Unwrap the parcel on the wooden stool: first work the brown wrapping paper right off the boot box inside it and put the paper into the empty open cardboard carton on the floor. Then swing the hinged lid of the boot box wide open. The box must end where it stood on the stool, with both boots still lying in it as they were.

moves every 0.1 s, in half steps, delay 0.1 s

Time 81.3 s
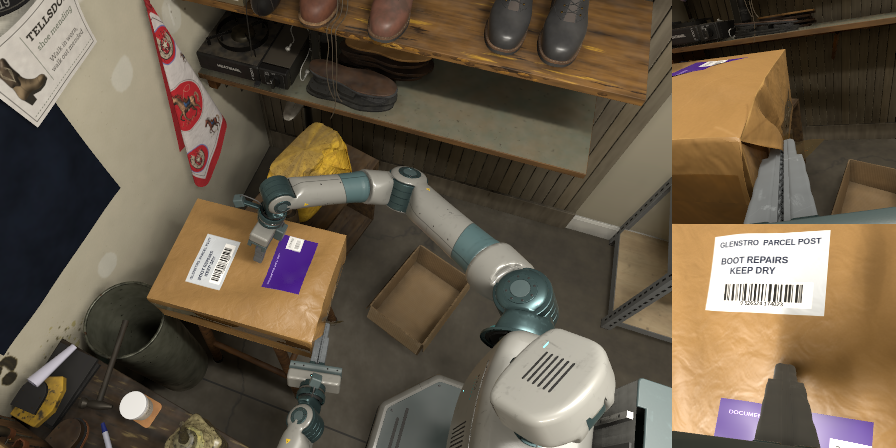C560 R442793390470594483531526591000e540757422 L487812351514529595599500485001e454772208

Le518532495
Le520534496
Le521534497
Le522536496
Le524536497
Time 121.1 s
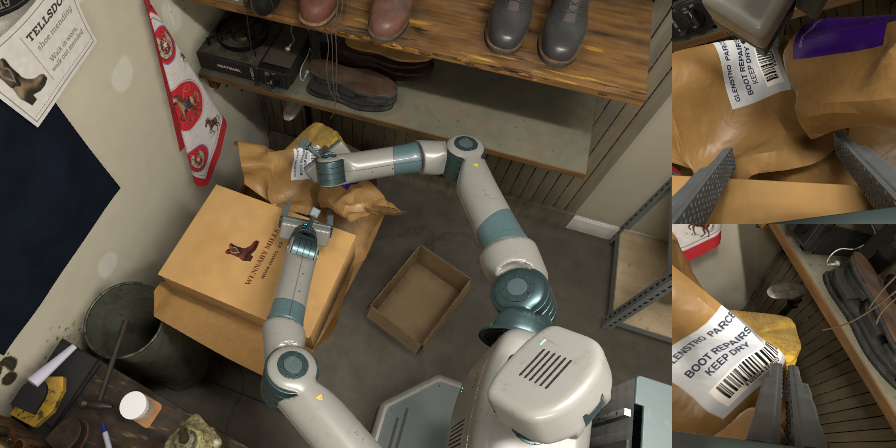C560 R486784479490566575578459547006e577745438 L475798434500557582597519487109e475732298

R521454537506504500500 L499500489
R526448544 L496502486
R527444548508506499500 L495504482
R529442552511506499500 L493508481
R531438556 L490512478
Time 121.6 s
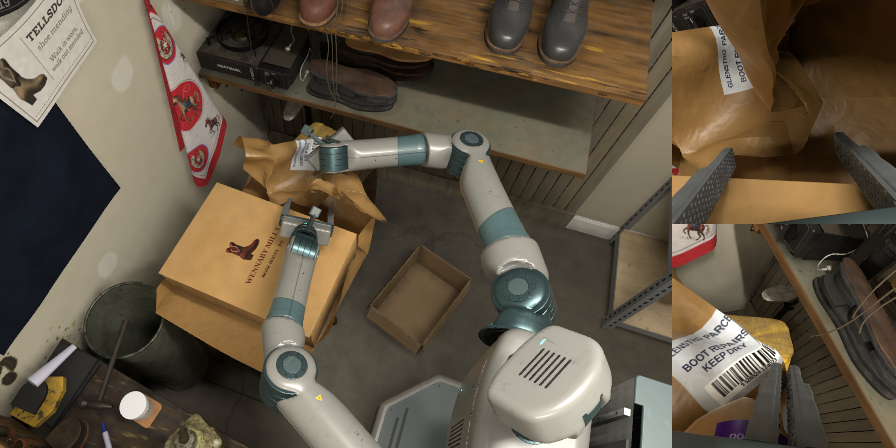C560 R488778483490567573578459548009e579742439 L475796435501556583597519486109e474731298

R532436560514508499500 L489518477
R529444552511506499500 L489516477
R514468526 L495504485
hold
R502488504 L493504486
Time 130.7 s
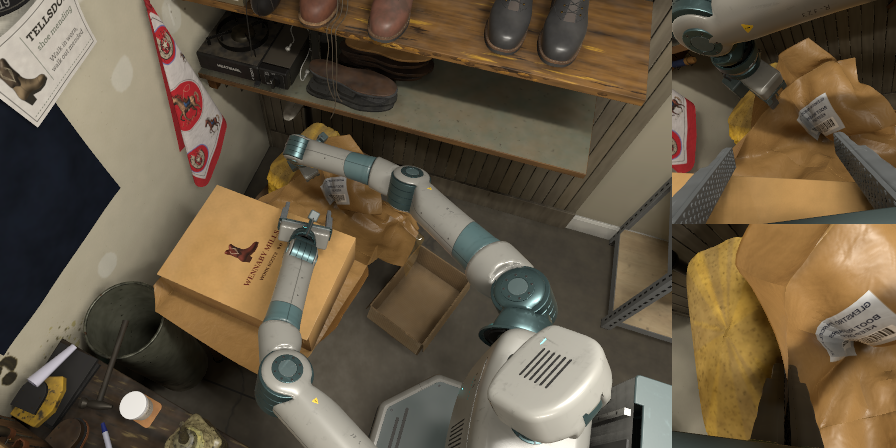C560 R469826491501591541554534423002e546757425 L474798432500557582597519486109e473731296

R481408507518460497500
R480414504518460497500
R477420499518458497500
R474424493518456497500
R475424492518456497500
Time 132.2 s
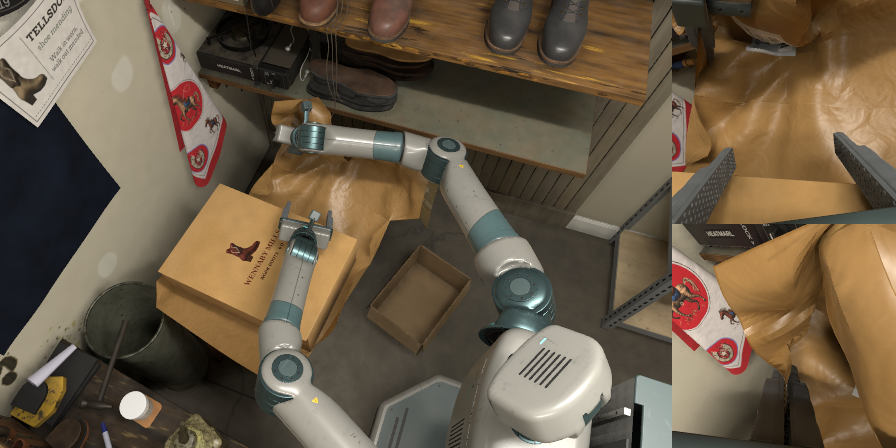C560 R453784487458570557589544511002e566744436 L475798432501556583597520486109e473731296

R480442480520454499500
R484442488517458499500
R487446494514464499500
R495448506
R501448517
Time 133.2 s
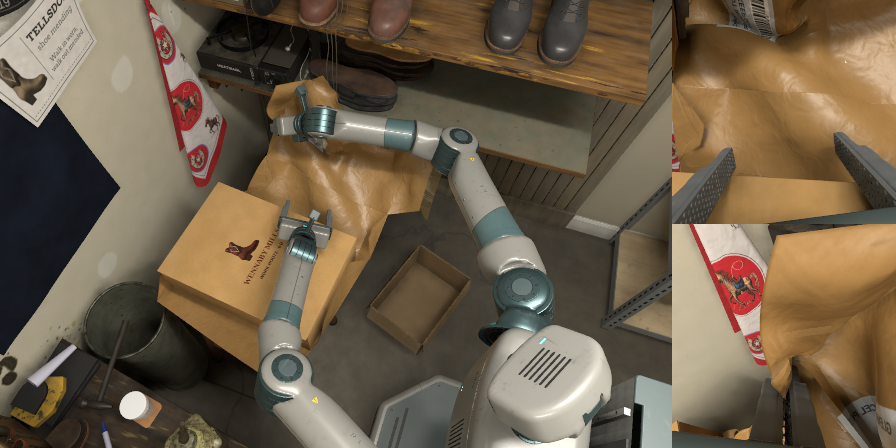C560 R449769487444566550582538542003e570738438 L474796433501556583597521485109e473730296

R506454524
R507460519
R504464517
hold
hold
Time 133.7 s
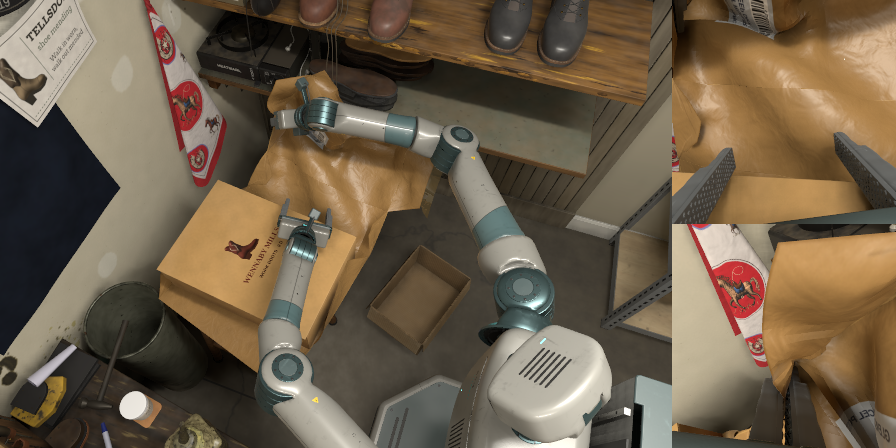C560 R450767489444566549582538543003e570737438 L474796433501555583597521485109e473730296

hold
hold
hold
hold
hold
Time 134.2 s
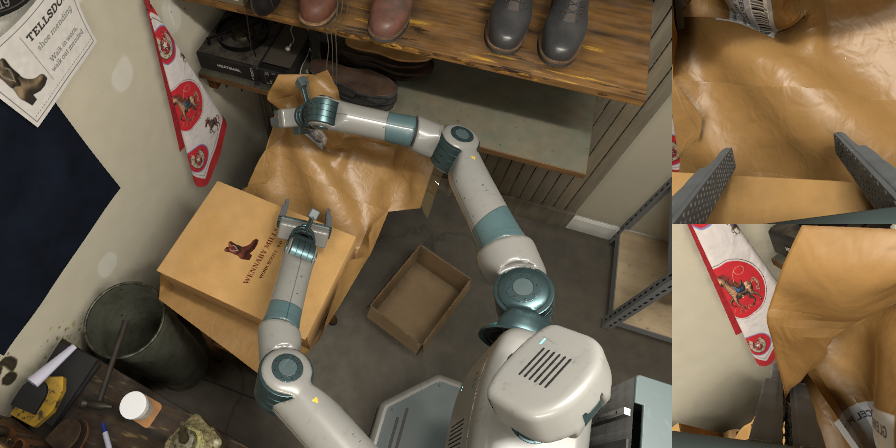C560 R450767489444567549582538543003e570737438 L474796433501556583597521485110e473730296

hold
hold
hold
hold
R504470514
R502460515 L503512481
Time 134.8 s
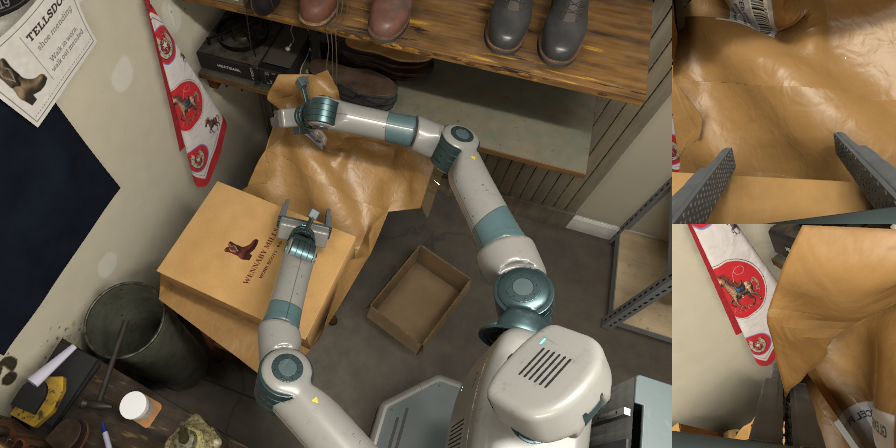C560 R450767489444567549582538543003e570737438 L474796433501556583597521485110e473730296

R501448514 L501512477
R498436517507500504500 L498512472497496497500
R498428517 L495516469497494497500
R498422520 L495520466
R500420524510500506500 L495526463
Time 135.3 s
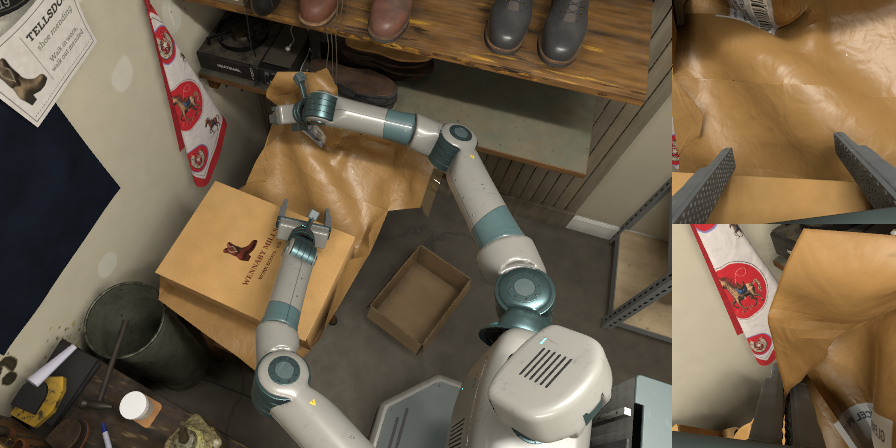C560 R449762488445568548583537543004e568735438 L473794432499554584597522487110e471729294

R500414527 L493530459495496493500
R501412530 L493534457494496492500
R501406530 L493540454492496491500
R499404531513502509500 L493546451
R501404535 L495550448
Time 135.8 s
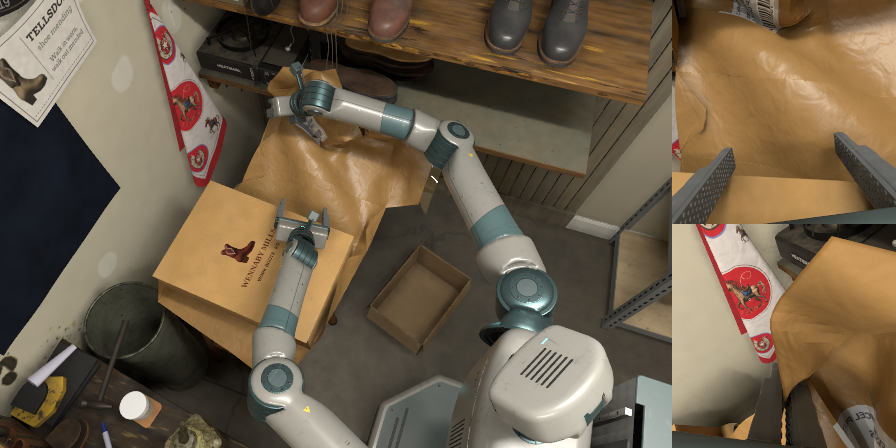C560 R448755487446570546583536543005e565732437 L471790430496552585596525490110e468730291

R501506498502500501500 L503500497500500500500
hold
hold
hold
hold
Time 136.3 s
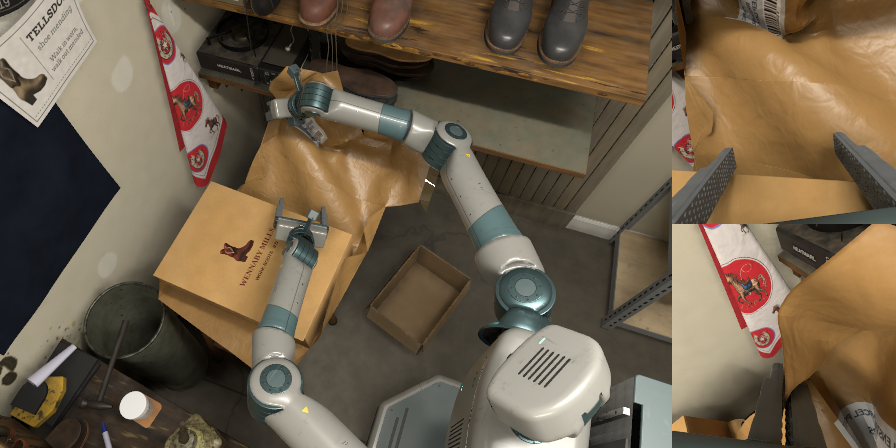C560 R448759486446571545583536543004e565733437 L470791432495553585597524491108e469730292

R505478504 L508500488
hold
L507502492
hold
hold
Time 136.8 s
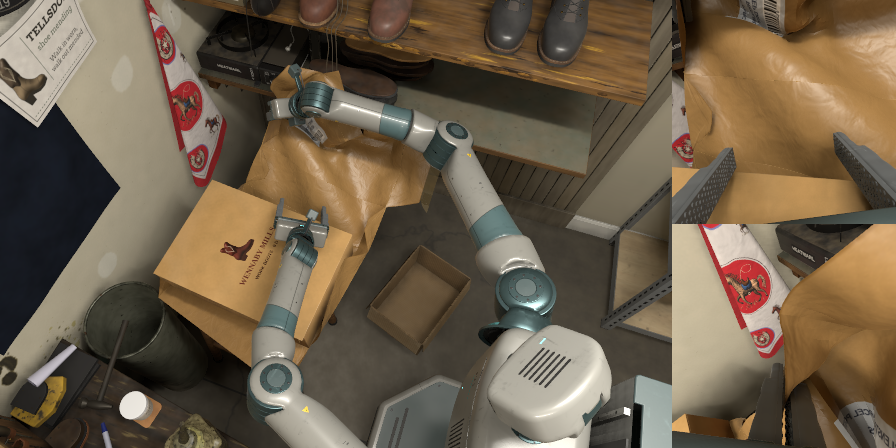C560 R448759486446571545583536543004e565733438 L471790431496553585597523491108e469730292

hold
hold
R507494519505504504500
R513506533 L505504494
R520522550505508504500 L505506494
R525532559505508504500 L505508494499504504500
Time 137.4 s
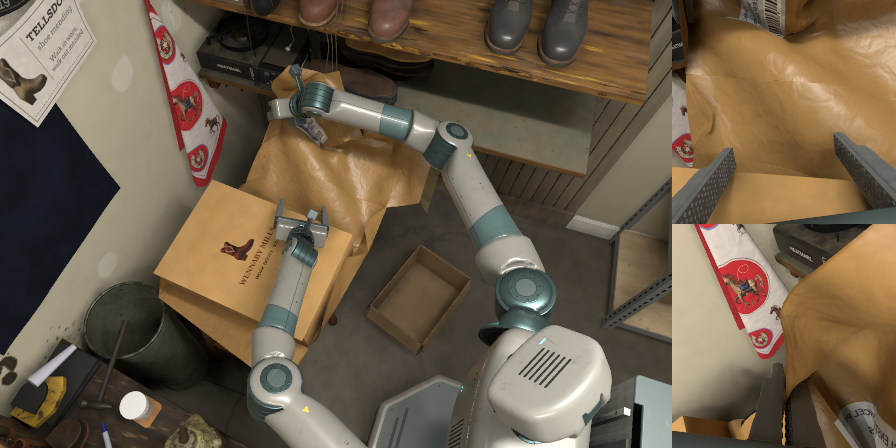C560 R449761488447571546584536542004e566734438 L471790431496553585597523491108e469730292

R527538563502512504500 L505508491
R527542563500514503500 L505506491
R528546562497516503500 L505506491
R527546561497518503500 L504508490499504504500
R525548559497518503500 L504508490
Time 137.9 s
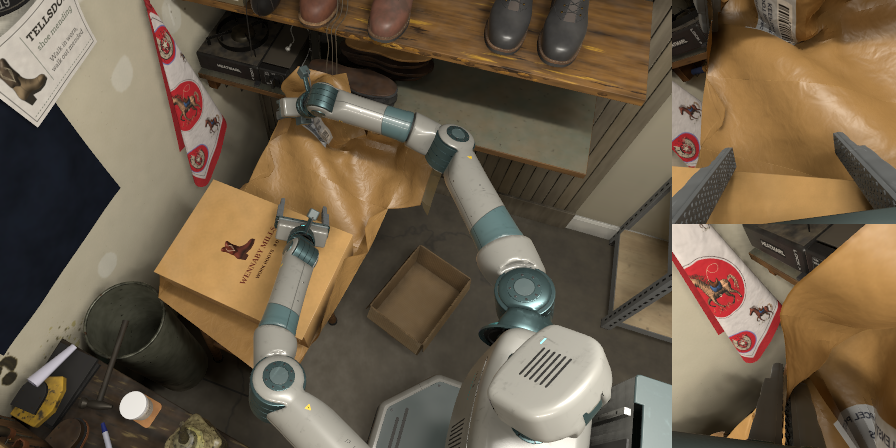C560 R454772499450573547587537533004e567737437 L471792432495553584597523491109e470730293

R525548556497518503500 L504508490
R523548555497518503500 L504508490499504504500
R523548552497516503500 L502508489
R522542548499514502500 L502508489497504503500
R520532541499512502500 L502506486
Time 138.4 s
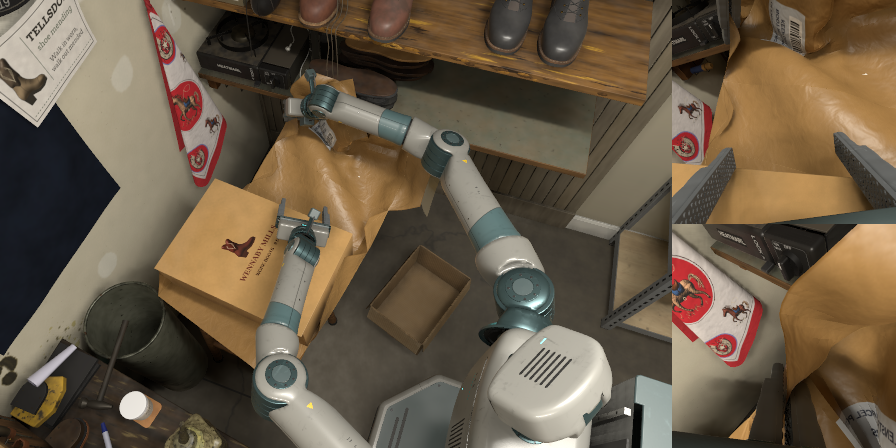C560 R458785507455576547589540522003e564741436 L472793432495554584597523491109e471731294

R516516533502510501500 L500502484
R514504526 L499502477499504504500
R513494525504506501500 L496502475
R512490526 L495504472
R513486527505504504500 L492506469
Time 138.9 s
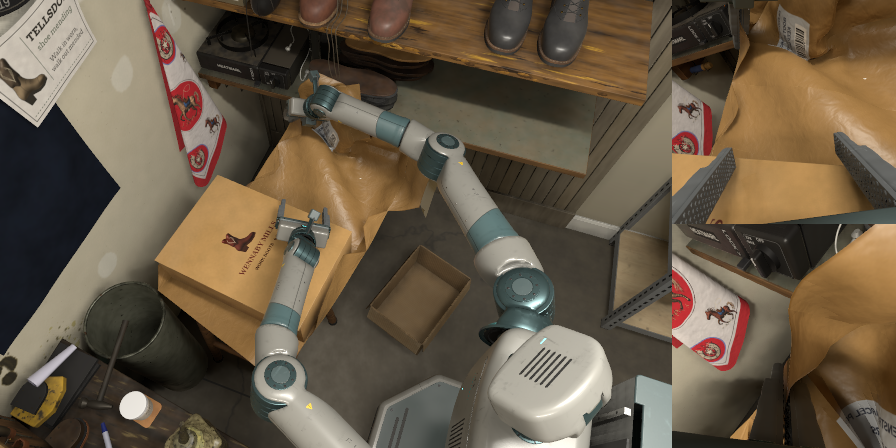C560 R460790511457578546590540517003e562741436 L471793431495554584597524491109e470731293

R512484529 L492508467
R512484526507504504500 L492508464
R507488517 L494504471
hold
L499504486
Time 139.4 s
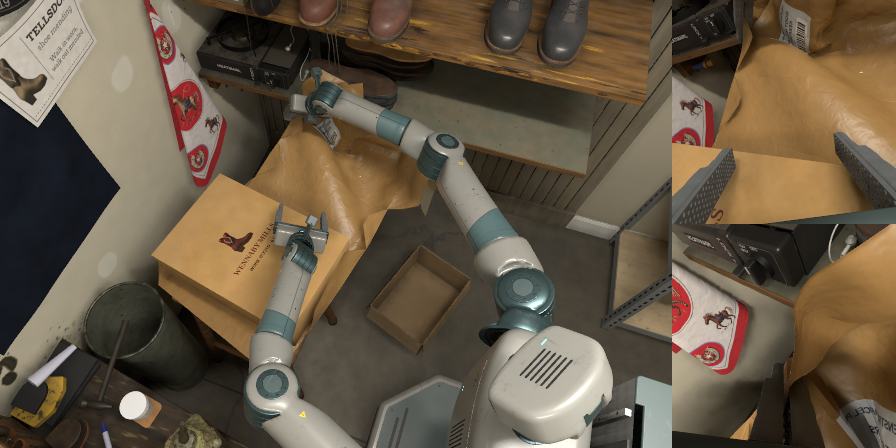C560 R460789514456577547590541516003e562741436 L470793427495554584597524490109e467731289

hold
L498504490
hold
hold
hold
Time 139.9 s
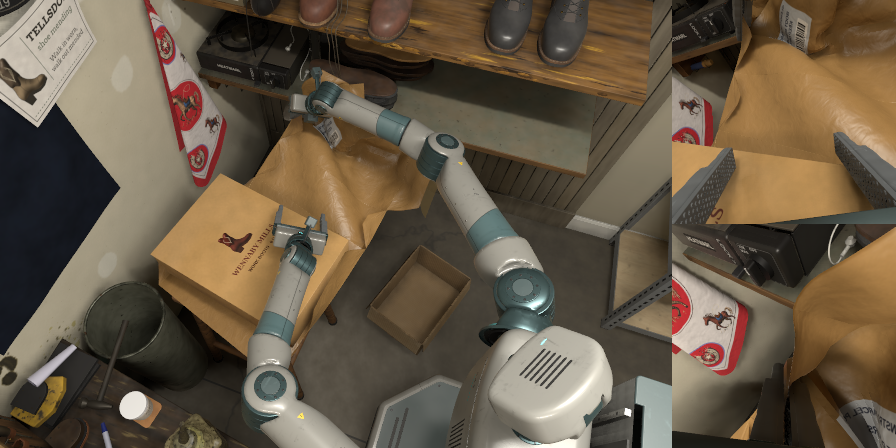C560 R461789514456577547590541516002e562741436 L470793427496554584597524490109e466731289

hold
hold
hold
hold
hold
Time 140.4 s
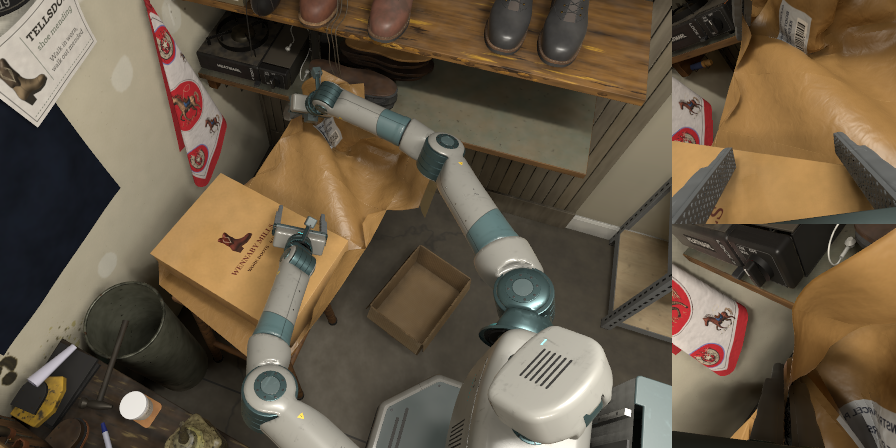C560 R461789514456577547590541516002e562741436 L470793427496554584597524489109e466730289

hold
hold
hold
hold
hold
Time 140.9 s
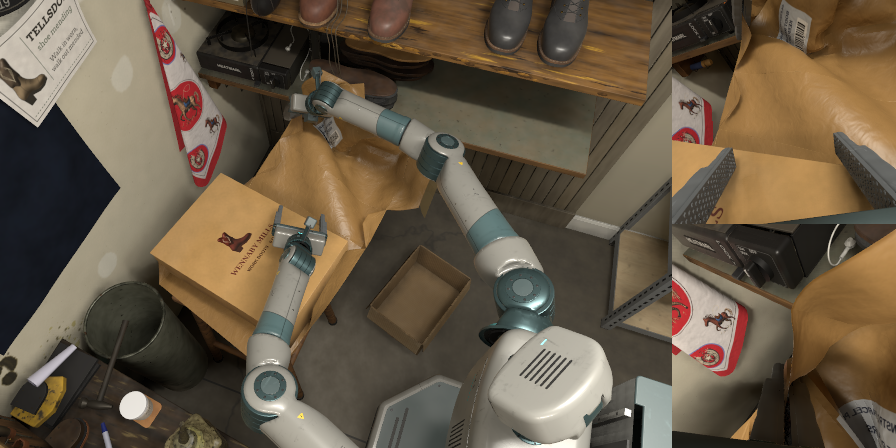C560 R461789514456577547590541516002e562741436 L470793426496554584597524489109e466730289

L501504496
hold
L510506504500502500500
L522508511501502496500
L533508521501502493500
L541506526502502491500
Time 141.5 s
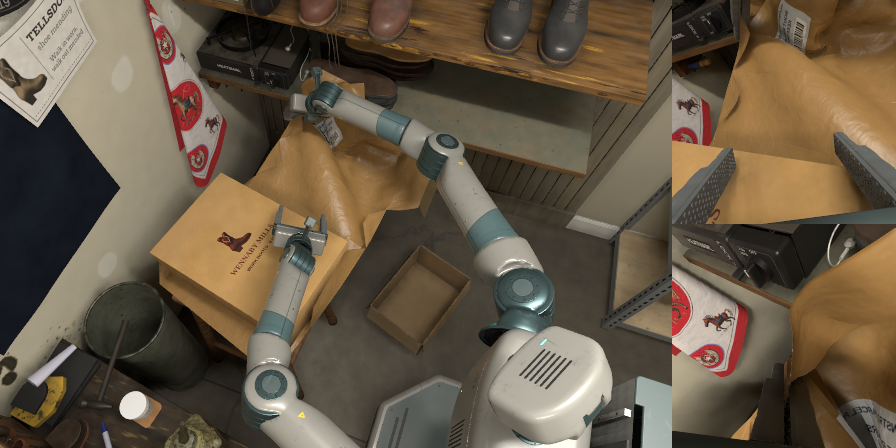C560 R461788515456576548590541516002e562741436 L472795428498555584597521489109e468730291

L541504526504502490500
L538506520504500490500
L533510513504500490500
L529516509504500490500
L526516507502502491500
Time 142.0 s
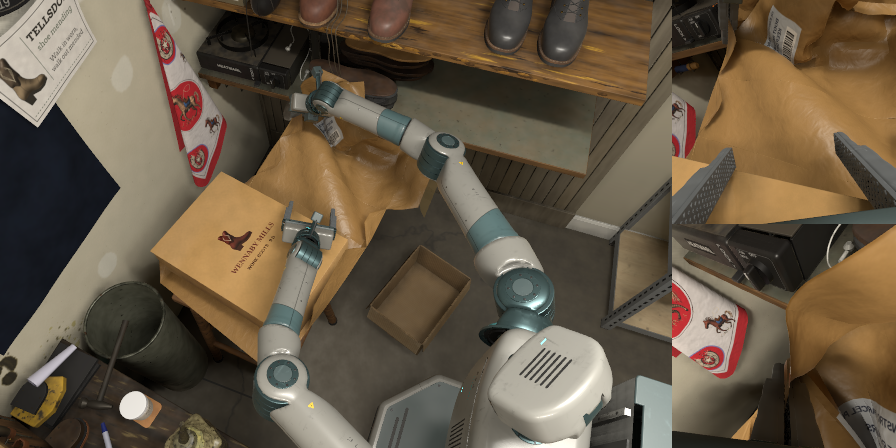C560 R461788515456576548590541516002e562741436 L478796433502553585598516489110e472733295

R506496502 L524518503502502491500
R514490499502504501500 L517516496501500493500
R525480496503506503500 L511512488
R536472492506508502500 L503510481
R543468490506510502500 L501508477
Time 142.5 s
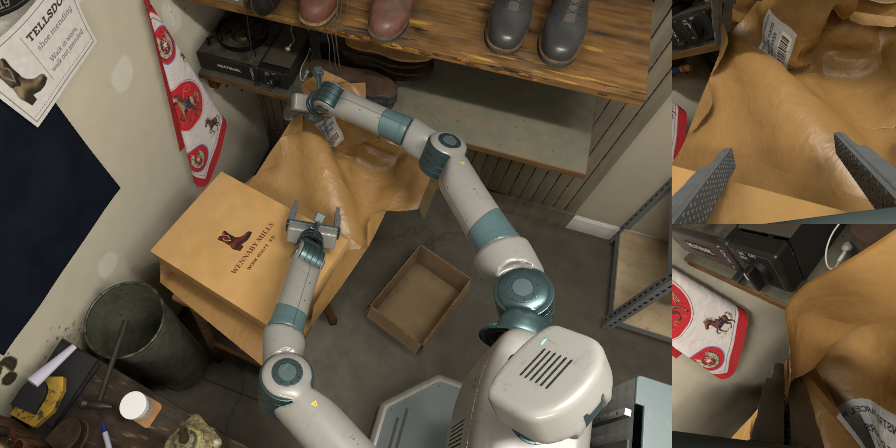C560 R463786514456575550589542515002e566741437 L481798434504551586598513487109e472736295

R546464490506510505500 L496508475
R548462491506510505500 L491508474
R551460494507510504500 L487508473
R552460495507510504500 L484508470
R552458495509512505500 L483508471
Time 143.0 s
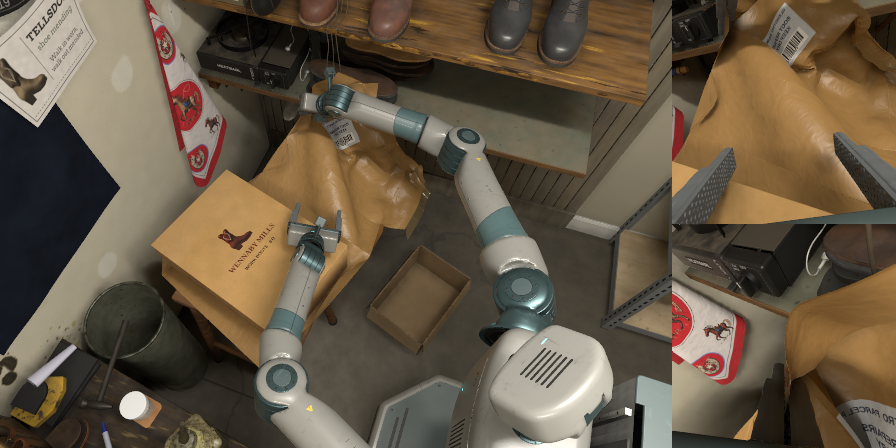C560 R470781511456573553589544512002e578739439 L481798431505551586598513486108e470736292

R552456495509512505500 L484508473
R552456495509512505500 L483508474
R551458497509512505500 L484508476
R551456497509512505500 L486510474
R552454498509512505500 L486510474
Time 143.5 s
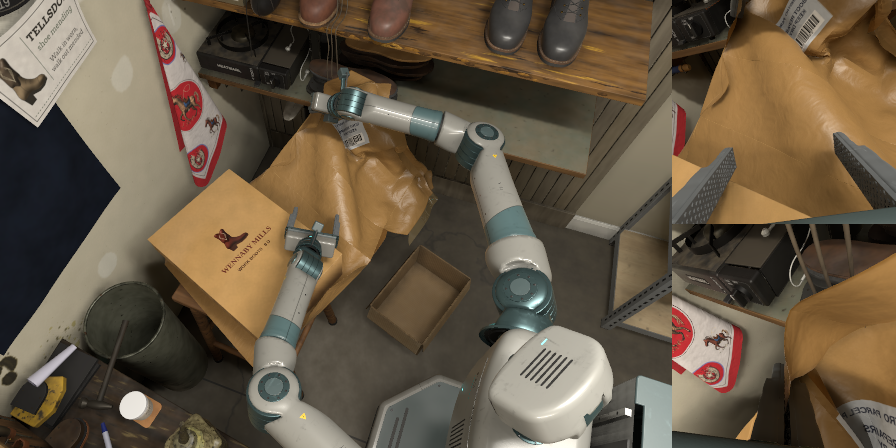C560 R479774507457569559588548508002e589736440 L480797428505551586598513486108e467737288

R551454497509512505500 L484510473
R549458498 L484510476
R538466502509508502500 L486510480
hold
hold
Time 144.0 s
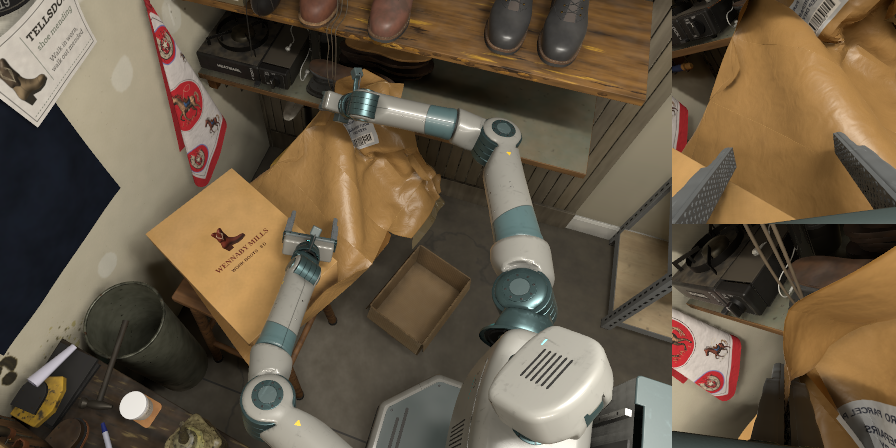C560 R486769505458566562587549506002e596733440 L479797425505551586598513486108e465738286

hold
hold
hold
hold
hold
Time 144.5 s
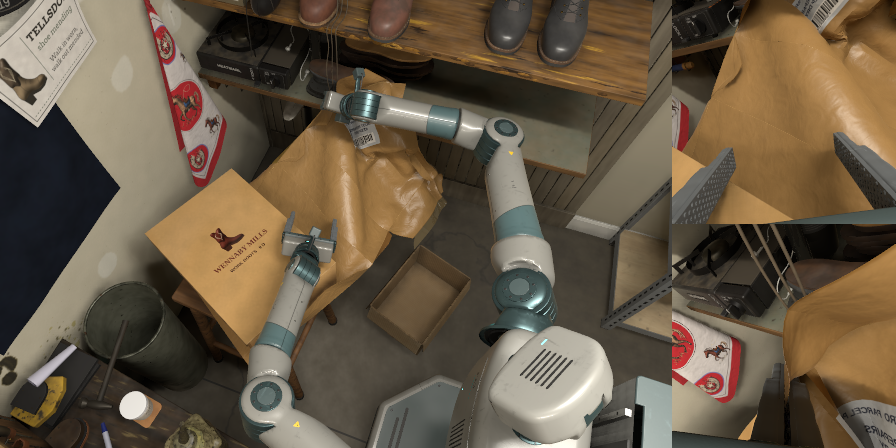C560 R486769505458566562587549506002e596733440 L478798425505551586598513486109e465738286

hold
hold
hold
R515478510507506501500 L497508492
R519466512509506502500
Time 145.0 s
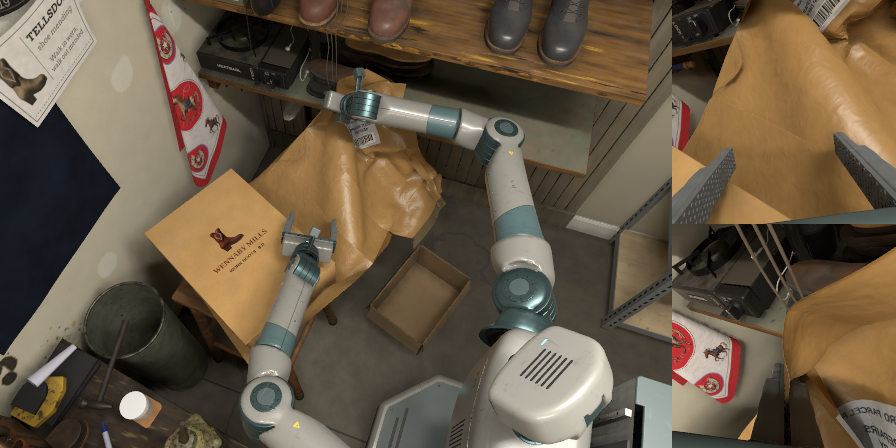C560 R486768505458566563587550506002e596733440 L478798425505551586598513487109e465738285

R523454510511508502500
R528446511513508503500
R528442511514510502500
R529440512516510503500
R529438512516510503500
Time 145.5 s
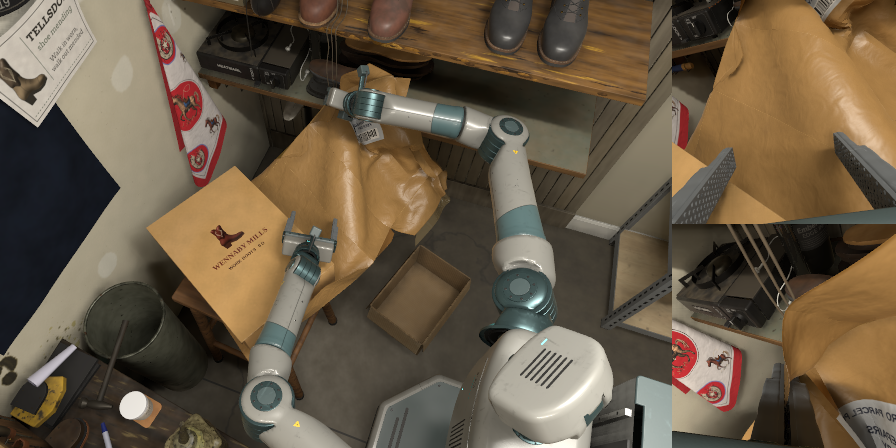C560 R490761505460562568586550506002e599731440 L479797425505551586598514486109e465738286

R532436512517510505500
R530436511516510503500
R530436511516510503500
R529436512516510503500
R530436511517510502500
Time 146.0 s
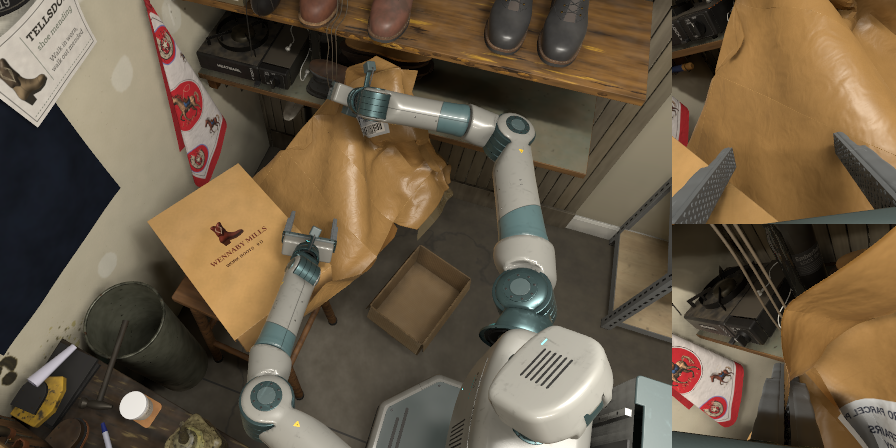C560 R493751504461556573586551506002e602729440 L478797425505551586598514486109e465738286

R534442506516510503500
R541450504513510503500
R547456501510510504500
R549462498509510502500
R548464497509512502500
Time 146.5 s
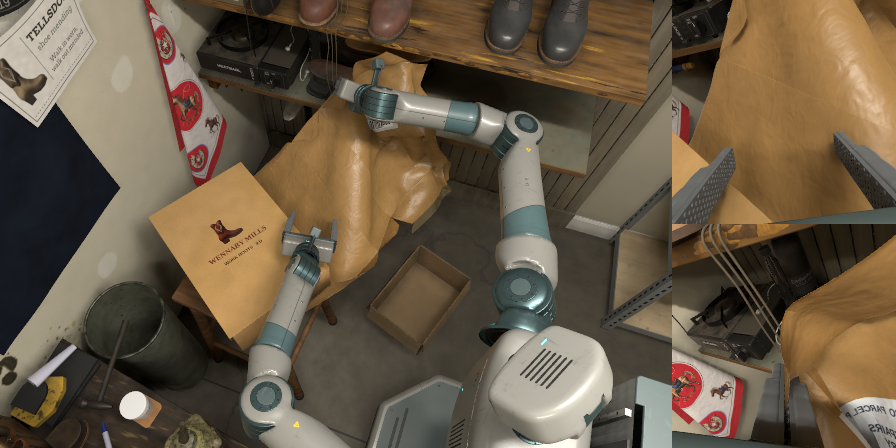C560 R499745503464552577585552505002e607727439 L478797425505551586598514486109e465738286

R541468496
R531474501
hold
hold
hold
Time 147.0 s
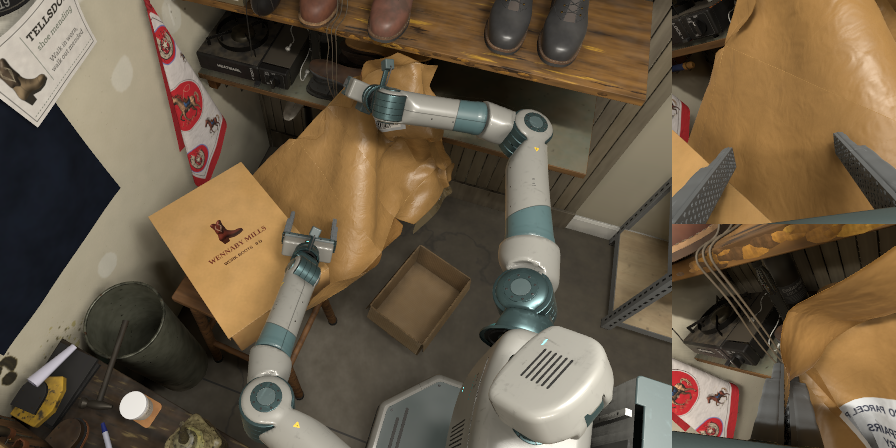C560 R504743502465551579585552503002e610725439 L478797425505551586598514487109e465738285

hold
hold
hold
hold
hold
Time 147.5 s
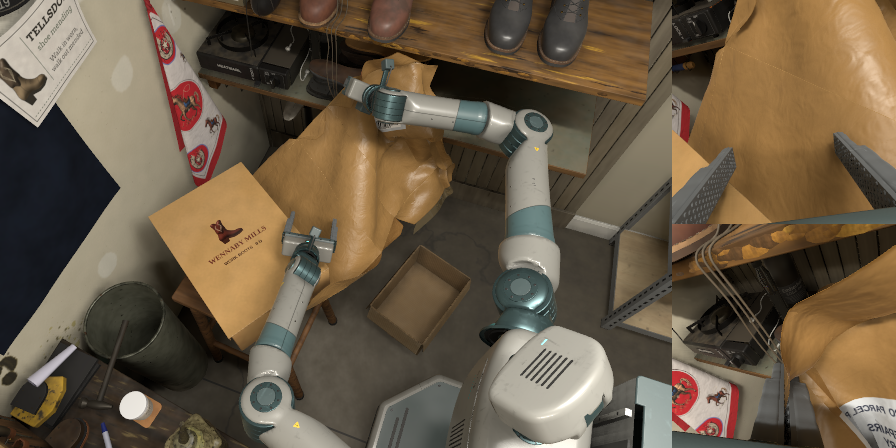C560 R504743502465551579585552503002e610725439 L478797425505551586598514487109e465738285

hold
R509486508504504501500
R509488505 L495508490
R503496500 L495498485
R498502496 L494486476
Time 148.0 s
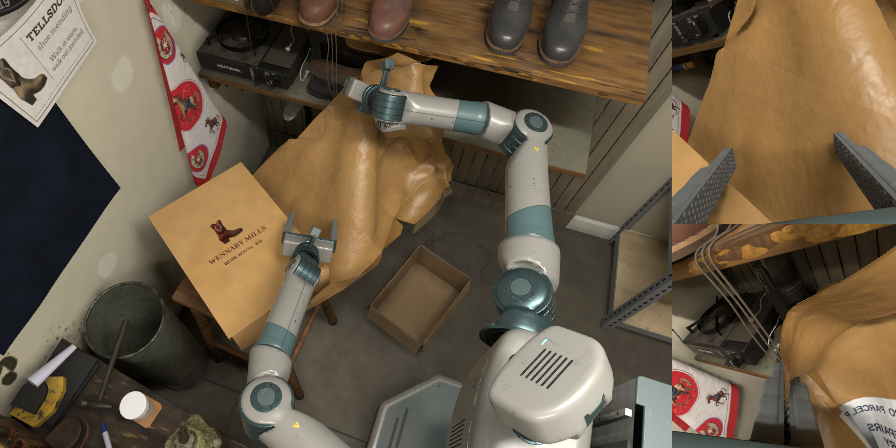C560 R504743502466551579585552503002e610725439 L478797424505551586598513487109e464738285

R497504495 L494468468e480484477
L490452462e474478466
R501496496 L483444459498494496500e472474465
L470450458495488496500
R503498500 L443464458490478494500
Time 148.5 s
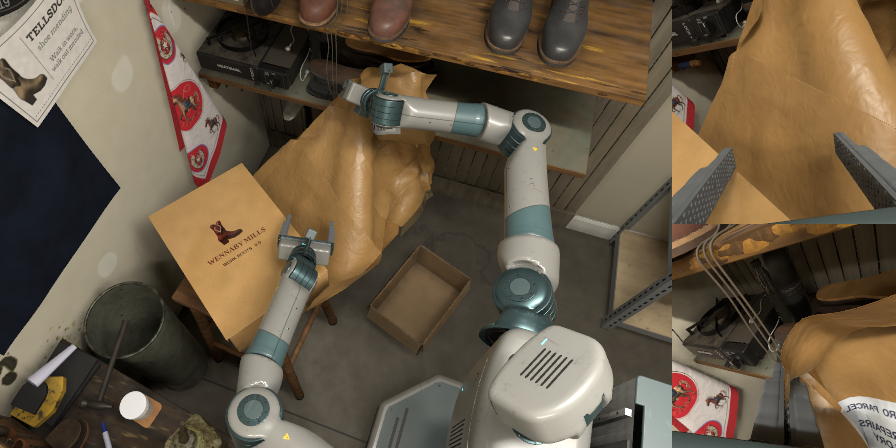C560 R503744501466550580585553503002e609726439 L474789417502553585599510492109e459734278

L421478457485468492500
L401488455481462491500
L395490456480460490500
L391490455480460490500
L392492453480458490500
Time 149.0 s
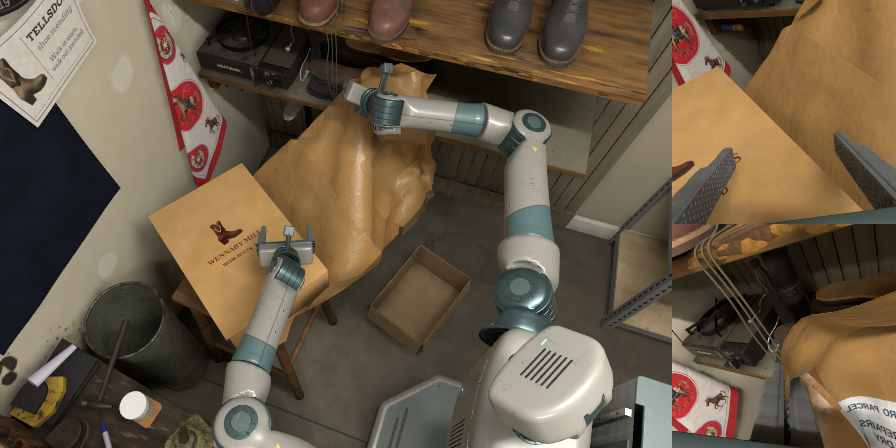C560 R503744501467550580585553503002e609726439 L454787408485564575598504517109e456727274

L391492452480458490500
L392492450480458490500
L392492450480456490500
L392492450480458490500
L396492451481458491500
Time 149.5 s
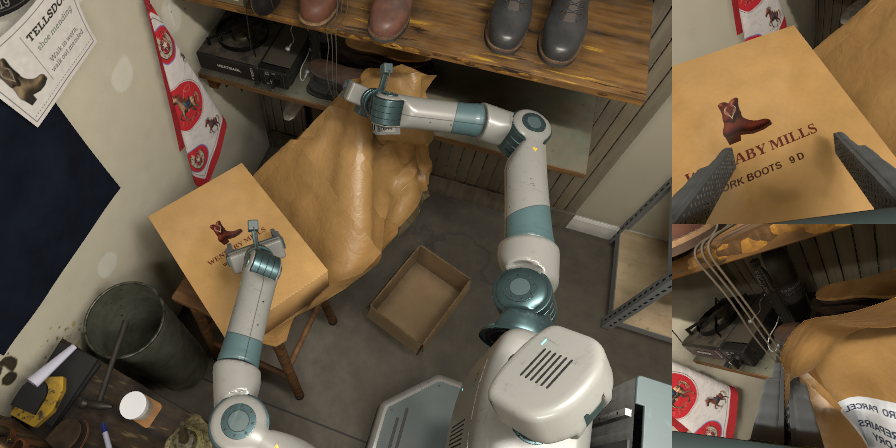C560 R503744501467550580585553503002e609726439 L431786399470576558589501545109e456721275

L404496455483462493500
L425506464487472494500
L444516472491482498500
L459526480496492499500
L466530484
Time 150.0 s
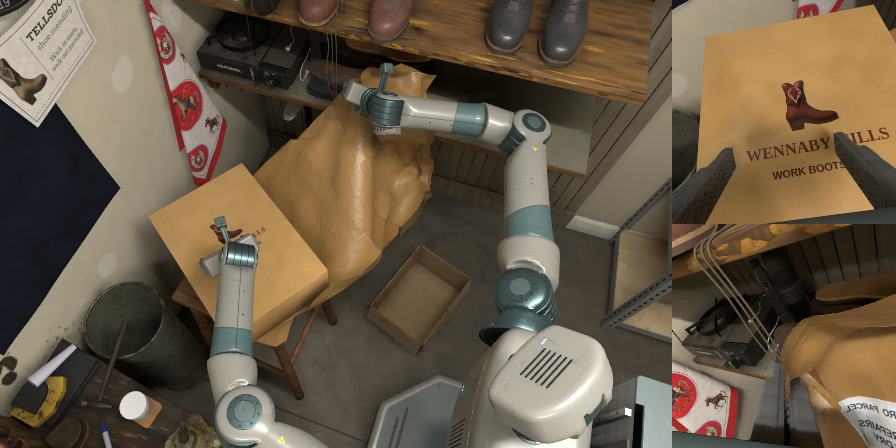C560 R503744501467550580585553503002e609726439 L418788393464581547581502559109e458721278

L471530488
R503494497 L474528488
R507490495502500501500 L480526490
R515484492503498503500 L485520492
R526476486503494503500 L490512494
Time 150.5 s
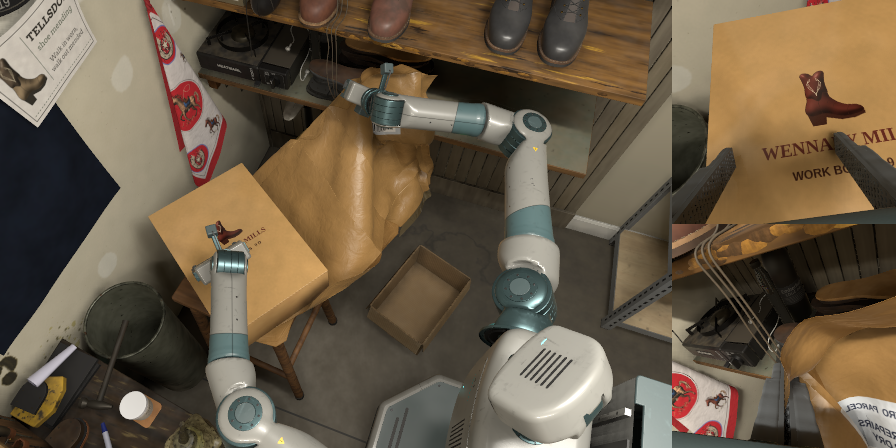C560 R504744501466549580585553503002e610725439 L413793392465581547581501558110e458726278

R536470483506492502500 L491512495499498502500
R543464482507490504500
R547460483507490504500 L492510493
R548458481507490504500
R548456481507490504500
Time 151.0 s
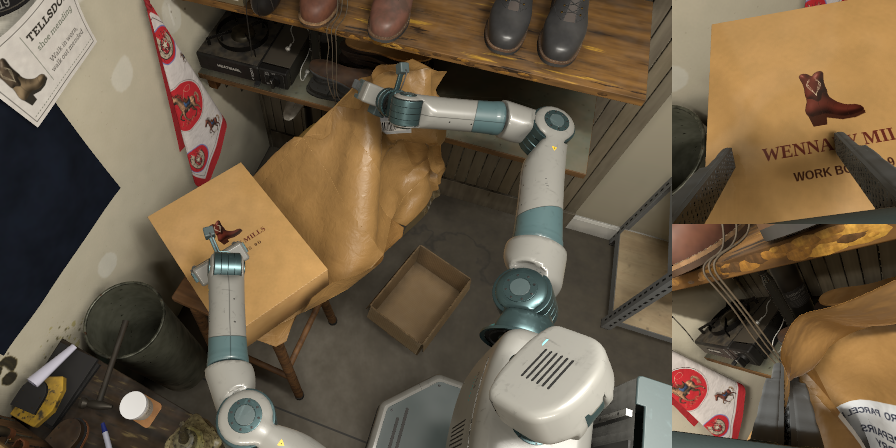C560 R512738496458546578583555512002e623719435 L413793392466581548581499558110e458727277

R547456480509490505500
R547458480509490505500 L494510492
R548458481509492505500e560472471
R548458478507492504500
R551454475507496501500
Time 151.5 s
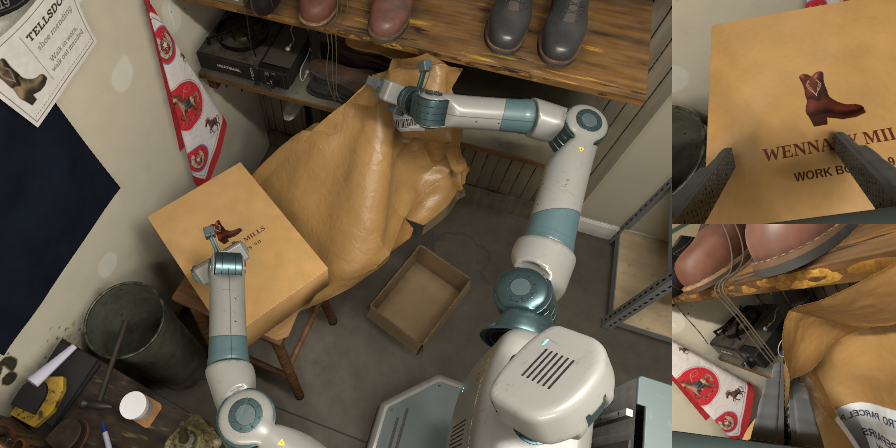C560 R520731493452542577580557518002e636712430 L413793392466580549581499559111e458727278

R553452472506500500500
R556450469506504500500
R557450468506506500500
R556448467506506500500
R556448467504506498500
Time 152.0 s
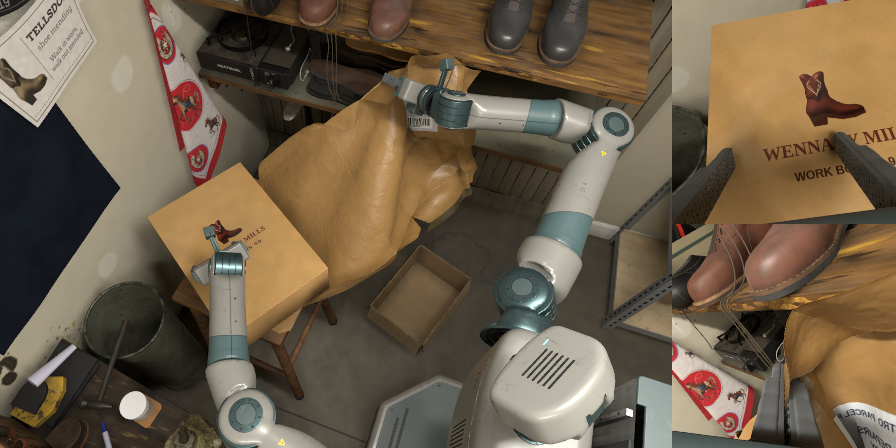C560 R530723486453540579580557519002e646708424 L413793392465580549581499559110e458727278

R556446464504508498500
R556444464506508500500
R550442461506506500500e531492477
R549442463507504501500
R547440461507504501500
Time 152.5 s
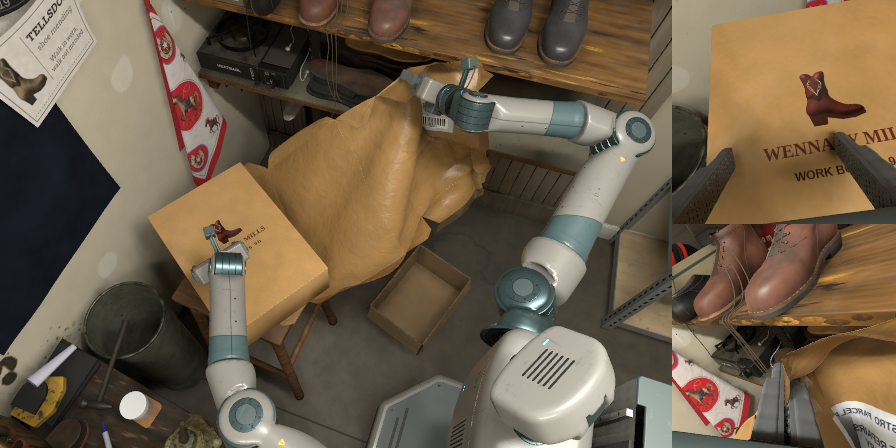C560 R541712478457538582581557517002e653705418 L412793392465580548581500559110e458727278

R546442463507504501500
R538452469507504501500
R528462477
hold
hold
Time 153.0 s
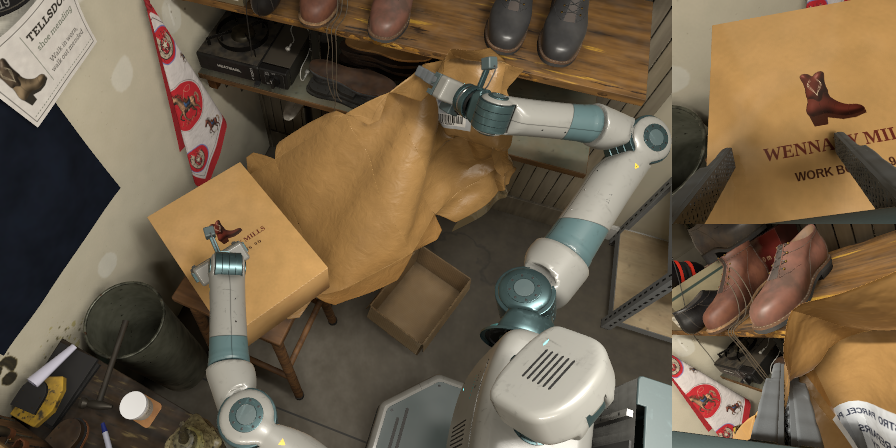C560 R547705473458535583581557517002e657703414 L412793392465580548581500559110e458727278

R505490497
hold
hold
hold
hold
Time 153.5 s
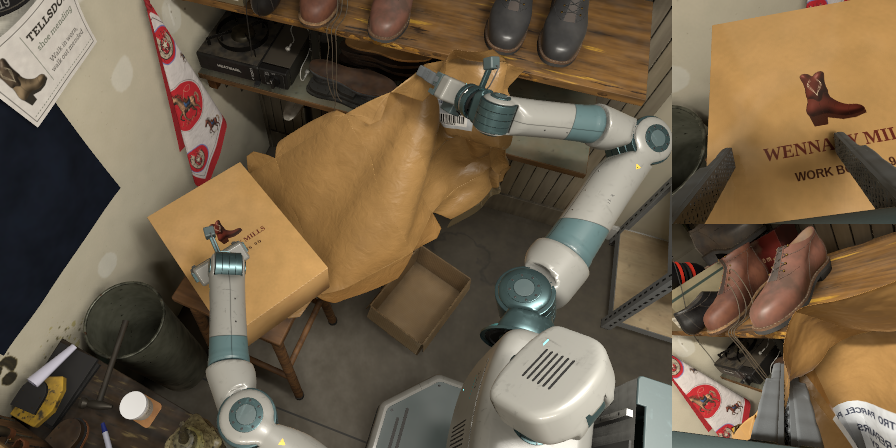C560 R547705473458535583581557517002e658703414 L412793392465580548581500559110e458727278

hold
hold
hold
hold
R508482494504502501500
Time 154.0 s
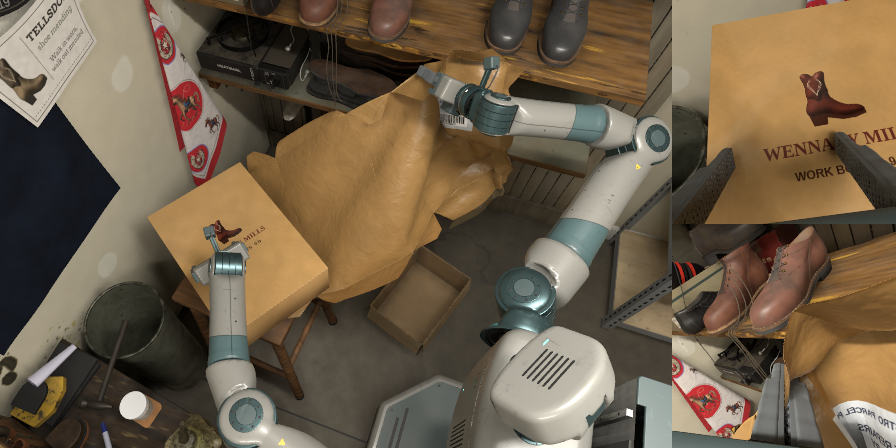C560 R547705473458535583581557517002e658703414 L412793392465580548581500559110e458727278

R515470486
R525452474509502502500
R534438464510502504500
R540426458512502505500e525496477
R541420456512502508500e523498477 L495510490
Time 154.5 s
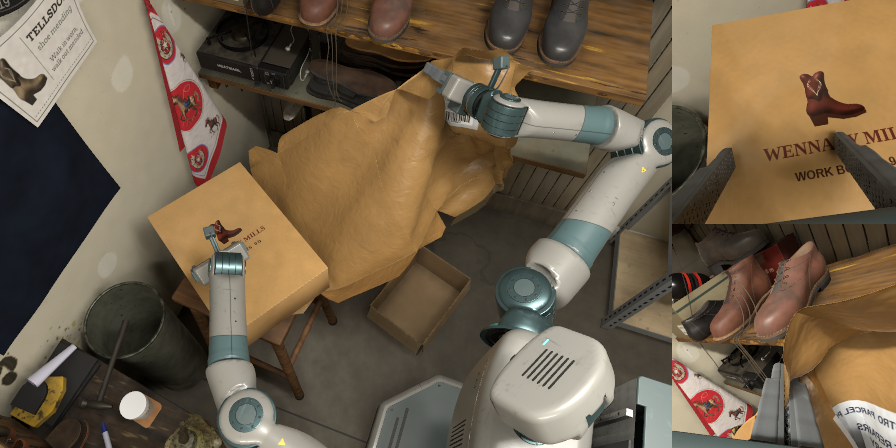C560 R552697468458531585580558518002e661702411 L412793392465580548581500559110e458727278

R540418455512502508500e524498479
R538416454513502509500
R535416454513500509500
R534416452514500512500
R534416452514500512500
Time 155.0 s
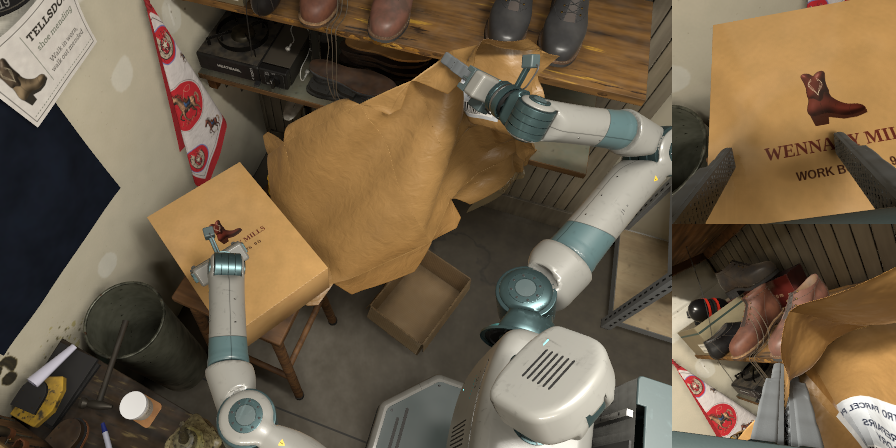C560 R559680458456521587576561523002e665701407 L412793392465580548581499559110e458727277

R532416451515498513500
R534416450515498513500
R533416447514498515500
R532416445514498515500
R530416444514496515500
